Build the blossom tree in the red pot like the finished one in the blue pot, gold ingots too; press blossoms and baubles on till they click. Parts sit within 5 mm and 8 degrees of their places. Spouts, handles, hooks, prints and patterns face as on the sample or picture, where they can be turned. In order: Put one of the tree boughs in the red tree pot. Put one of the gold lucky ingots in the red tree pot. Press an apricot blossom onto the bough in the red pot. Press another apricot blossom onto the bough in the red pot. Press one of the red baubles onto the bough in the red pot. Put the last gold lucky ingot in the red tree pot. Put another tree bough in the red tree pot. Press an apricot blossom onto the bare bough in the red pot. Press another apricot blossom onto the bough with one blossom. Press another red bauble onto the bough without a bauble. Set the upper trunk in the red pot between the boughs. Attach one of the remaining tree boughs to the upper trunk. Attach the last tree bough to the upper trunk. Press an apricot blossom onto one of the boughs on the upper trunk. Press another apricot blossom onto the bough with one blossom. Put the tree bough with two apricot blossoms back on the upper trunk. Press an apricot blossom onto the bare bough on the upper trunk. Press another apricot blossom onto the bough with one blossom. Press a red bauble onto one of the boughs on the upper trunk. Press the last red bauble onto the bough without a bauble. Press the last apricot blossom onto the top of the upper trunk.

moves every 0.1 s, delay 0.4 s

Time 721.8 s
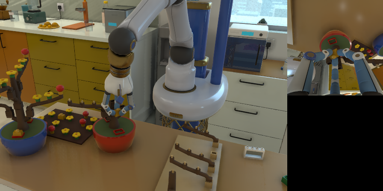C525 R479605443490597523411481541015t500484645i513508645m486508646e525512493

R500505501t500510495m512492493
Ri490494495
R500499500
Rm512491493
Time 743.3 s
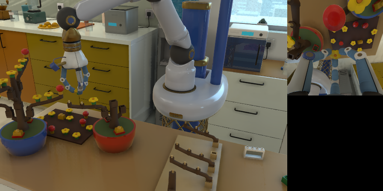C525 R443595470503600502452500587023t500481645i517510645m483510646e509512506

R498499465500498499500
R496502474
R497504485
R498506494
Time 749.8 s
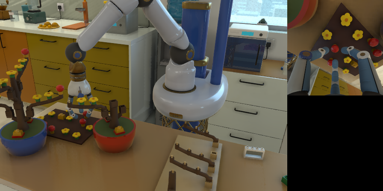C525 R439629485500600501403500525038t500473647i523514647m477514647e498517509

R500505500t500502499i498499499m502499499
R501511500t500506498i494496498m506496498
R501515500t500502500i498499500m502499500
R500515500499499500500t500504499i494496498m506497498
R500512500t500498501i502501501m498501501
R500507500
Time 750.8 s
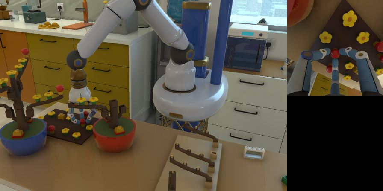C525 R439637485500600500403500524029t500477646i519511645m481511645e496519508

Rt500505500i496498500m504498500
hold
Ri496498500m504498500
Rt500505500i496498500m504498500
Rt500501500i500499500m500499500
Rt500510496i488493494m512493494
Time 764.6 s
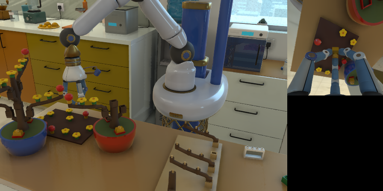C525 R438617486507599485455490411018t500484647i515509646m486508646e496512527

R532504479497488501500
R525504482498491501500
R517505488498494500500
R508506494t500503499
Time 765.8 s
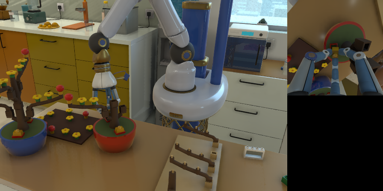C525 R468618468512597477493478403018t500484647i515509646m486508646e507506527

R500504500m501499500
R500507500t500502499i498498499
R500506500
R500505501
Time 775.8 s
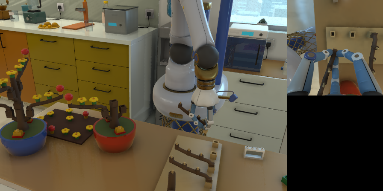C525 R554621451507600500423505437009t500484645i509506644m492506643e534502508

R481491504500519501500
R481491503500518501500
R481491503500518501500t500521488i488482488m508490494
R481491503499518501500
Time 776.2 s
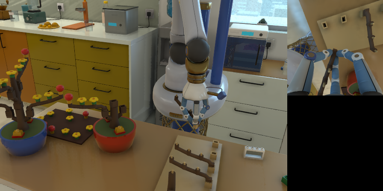C525 R546617452505600498409504458009t500484645i509506644m491506643e536500514

R480491503499519501500
R480491503500519501500
R480491503500518501500t500522487i487481487
R481491503499518501500t500523486m509489493
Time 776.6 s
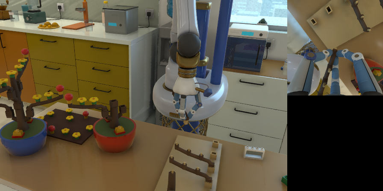C525 R536613453502600497401502488009t500484645i509506644m491506643e537499519

R480491503499518500500i486481486
R480490504499519500500t500524485i486480485m510488492
R480490504499519500500i485480485
R481490505499518500500i485479484
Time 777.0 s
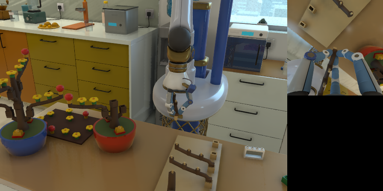C525 R528609454500600495401501516009t500484645i509506644m491506644e538498522

R479491505499518500500i484479484m511488492
R478491506499519500500i484479483m511487491
R478492505499519500500m512487491
R477493505499518500500i484478482m511487491
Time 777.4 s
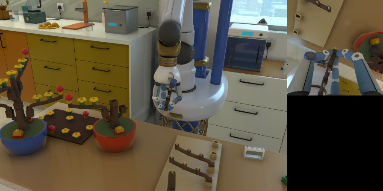C525 R519605456499600494410502543009t500485645i509506644m491506643e538497525

R475494505499518500500
R474495506499518500500
R473495506499518500500
R473495506499519500500
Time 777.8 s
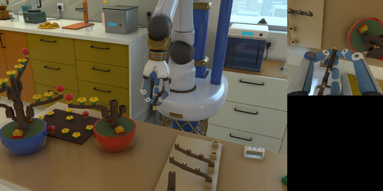C525 R510601458497600492426503567009t500484645i509506644m492506643e538497527

R473496505499518499500m510488492
R473496505499516499500
R476497505499513500500
R481498504499510500500
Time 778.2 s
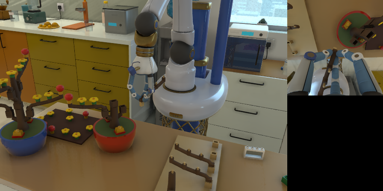C525 R498599460496600492446505584008t500484645i509506644m492506643e536497527

R488501502500506500500
R495504500500503500500t501524485i484477483m509488493
R499503500
hold
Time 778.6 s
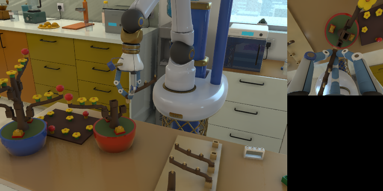C525 R487597462495599491469507595008t500484645i509506644m492506643e533497526

R500500500
hold
hold
hold
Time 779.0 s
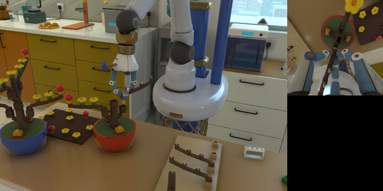C525 R484598463495599491474507596009t500484645i509506644m491506644e532498525

R500503500501498501500
R499505500502497502500t501524485m508487493
R499506500
R500507500
R500508500
R500508500
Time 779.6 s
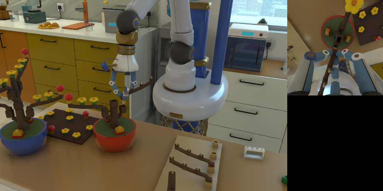C525 R484599463494599492473506596009t500484645i509506644m492506644e532498525

R500508500
R501508500
R501507500
R500506500e495501500
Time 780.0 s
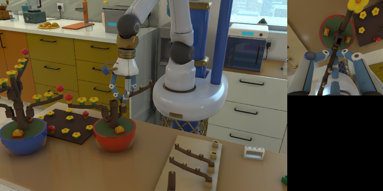C525 R483602463493600493472505596009t500484645i509506644m491505644e531498523

R500504500t501526483i483477481m509487492
R500504500t501527482i481476479m511486490
R500502500t501527482m510486491
R500500500t501526483i482476480
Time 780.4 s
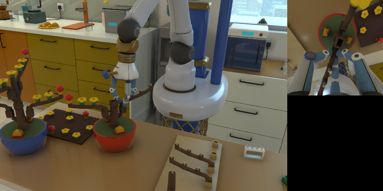C525 R483605463493600493472505596009t500484645i509506644m491505644e529499522

R500499500
hold
hold
Rt500514492i489488490m505493496
Rt500499500i499500500m501500500
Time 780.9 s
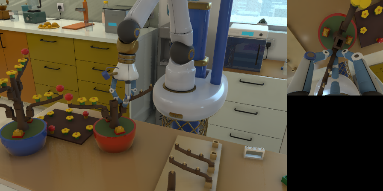C525 R483605463493599493472505596008t500484645i509506644m492505644e529499522

Ri501500500m499500500
Rt500499500i502501500m499501500
Rt500499500i502501500m498501500
Rt500498500i502501500m498501500
Rt500491500i510505501m489505501
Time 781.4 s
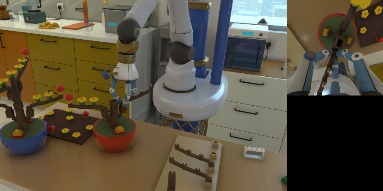C525 R483605463493599493472505596009t500483645i509506644m491506644e529499522

Rt500490501i512506502m488506502
Rt500494501i510505502
hold
R500500500500498500500m497501501
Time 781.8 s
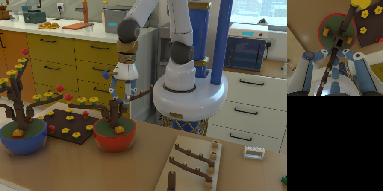C525 R483605463493599493472505596014t500481645i511508644m489507644e529499522

R500499501501495500500
R500499501501492501500
R499498500500490501500
R499496501500492500500
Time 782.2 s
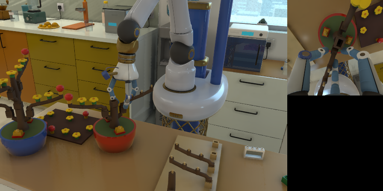C525 R483605463493599493472505596036t500473646i522513646m478513646e529499522

R500492501501496500500
R501486502
R501480503500500500500
R496480508500502500500
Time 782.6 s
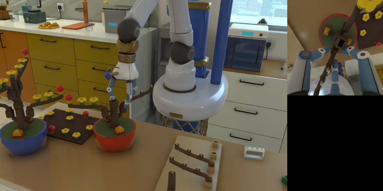C525 R483605463493599493461504592037t500473646i523514646m477513647e529499523

R487484516500504499500
R479492522500506499500
R473502524501507499500
R468515522501510498500
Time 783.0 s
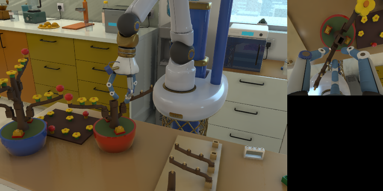C525 R483599464493600493458503591037t500473646i523514646m477513647e531498525

R464529517501512498500
R465538512501513498500
R466542510502514498500
R468542506502513498500
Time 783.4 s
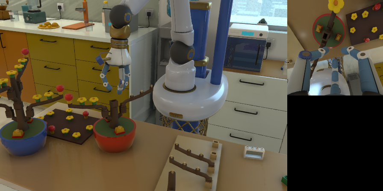C525 R475595472494600494465504594037t500473646i523514646m477513647e531497528

R471542500502512498500
R476538496502511498500
R481531492501509499500e473521485
R488522491501505500500
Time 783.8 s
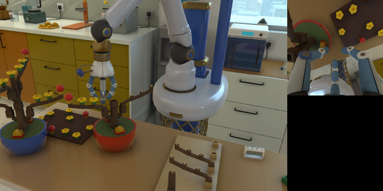C525 R460610478497600497484503599037t500473646i523514646m477513647e517503520

R494514495500502501500
R499508498500501501500
hold
R500500499
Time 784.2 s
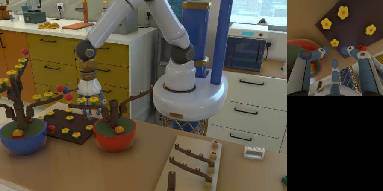C525 R450627477501600500500500600037t500473646i523514646m477513647e503513511

hold
hold
hold
R500506501
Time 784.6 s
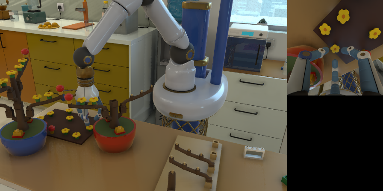C525 R448631476500600501503499600037t500473646i523514646m477513647e500515509

R500512501
R500515500
R501515500
R501511500
R500507500
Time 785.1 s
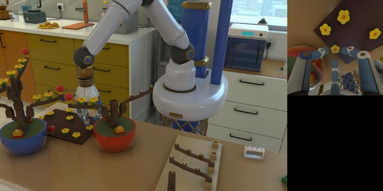C525 R448632475500600501503499600037t500473646i523514646m477513647e500516509

R500504500
hold
hold
hold
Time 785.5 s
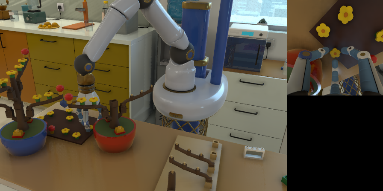C525 R448638476500600501503499600037t500473646i523514646m477513647e498518507

Rt500505500i497498501m504498500
hold
Rt500505500m505498500
Rt500505500i495497500m505498500
Rt500502499i496497498m504498498
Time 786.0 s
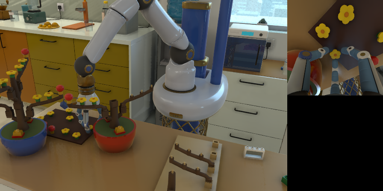C525 R448639476500600501503499600037t500473646i523514646m477513647e497519507

Rt500510496i486491493m513492493
Rt500517491i477486486m522487486
Rt500520490i475486485m524487485
Ri475487484m524487485
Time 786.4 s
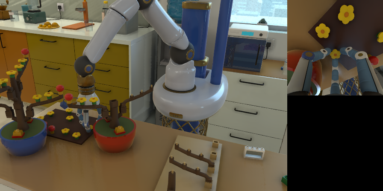C525 R448639476500600501503499600027t500479647i519512647m482511647e497519507

Rt500519490
Ri475486484
hold
R500497500
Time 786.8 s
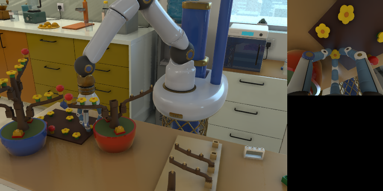C525 R448639476500600501503499600023t500481645i518510646m483509645e497519507

R500492500
R501486502500498500500
R503480506500495500500
R508471509500492500500
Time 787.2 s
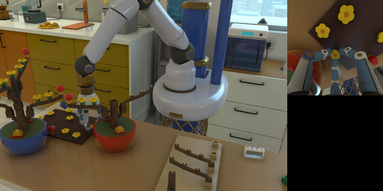C525 R448639476500600501503499600023t500481645i517510646m483509645e497519507

R515462510500488500500
R522457506500485500500
R529456499500484500500
R534458493500485500500
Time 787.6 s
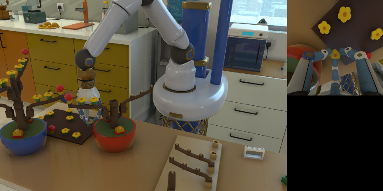C525 R449632477500600501498499600023t500481645i517510646m483509645e500515509

R536460489500487500500
R536460488501489500500
R535459488501490500500
R536463486500492499500
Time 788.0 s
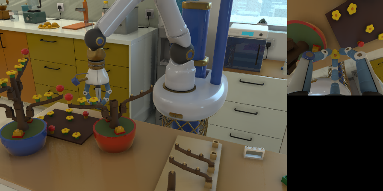C525 R459613478499600500476500597023t500481645i517510646m483509645e512505518

R537471483500494499500
R535481481500495499500i474487484m525487485
R530490481500496499500
R521497486
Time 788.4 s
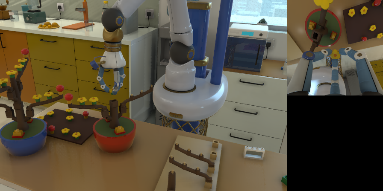C525 R475596474497600500461499592023t500481645i517510646m483509645e527499525

R511503493
R504505498
hold
hold
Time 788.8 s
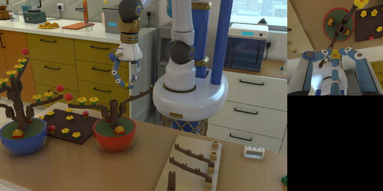C525 R489589466498600499455500589023t500481645i517510646m483509645e535497528

hold
hold
hold
R501504498501500502500t500522488i470483479m530485480
R502507497502499503500t500523487i469483478m531485479
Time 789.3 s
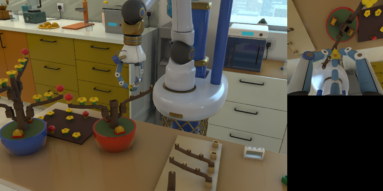C525 R491590465498600499455500589023t500481645i517510646m483509645e535497528

R501507498501499502500i469483477m531484478
R500506500500500501500m531484478
R500506500
R500507499
R499508500
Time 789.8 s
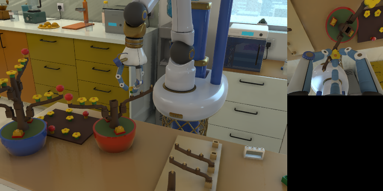C525 R491592465496600501454497589022t500482645i517510646m483510645e535497527

R500509501
R500509500
R499511500
R499513500i470482478m531483478
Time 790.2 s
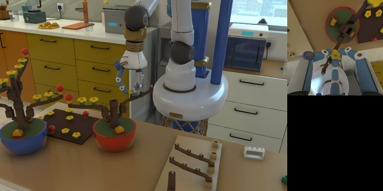C525 R491595464495600501454497589022t500482645i517510646m483510645e534497526

R499513499
hold
R499512500
R499505500
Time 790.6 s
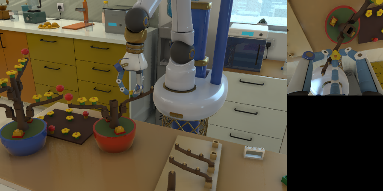C525 R491596465495600500454497589022t500483644i516511644m482510645e534497526

R499498500
R500498500
R500499500
R500499500
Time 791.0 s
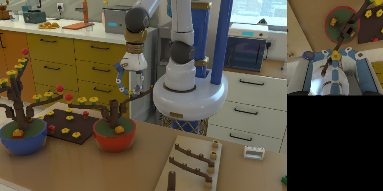C525 R491596465495600500454497589022t500483644i517511644m483510645e534497526

hold
Rt500518491i476486485m524487485
Rt500506497i491495496m509495496
Rt500499500i500500501m500500501
Rt500499500i501500500m499501500
Rt500499500i501501500m499501500
